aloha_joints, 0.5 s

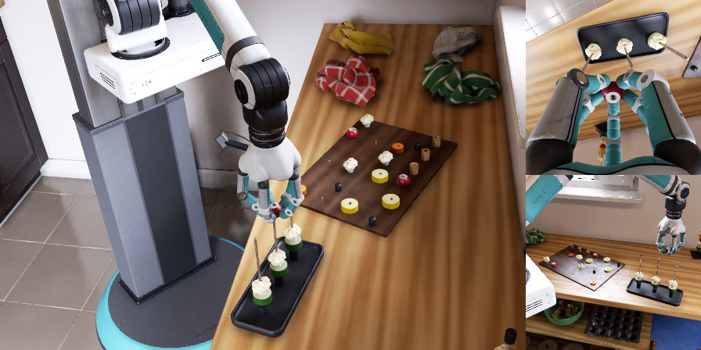R joints 8 42 78 0 60 -64, 690 -89 1060, 0 0 -100, 57 82 0, 24, tips 0 -21 147, 19 -6 146, 12 16 147, -11 15 146, -19 -7 147. Torso joints 780. Base. Camera 1431 -606 1797, -67 45 -59, 61 79 -8
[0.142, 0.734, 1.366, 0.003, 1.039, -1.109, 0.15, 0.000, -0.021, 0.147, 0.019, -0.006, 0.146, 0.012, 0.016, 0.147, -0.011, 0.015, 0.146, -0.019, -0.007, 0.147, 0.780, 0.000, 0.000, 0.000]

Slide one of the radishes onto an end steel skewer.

[0.220, 0.792, 1.292, -0.001, 1.054, -1.184, 0.06, 0.000, -0.011, 0.142, 0.009, -0.003, 0.141, 0.003, 0.004, 0.140, -0.004, 0.005, 0.140, -0.007, -0.003, 0.141, 0.781, 0.000, 0.000, 0.000]
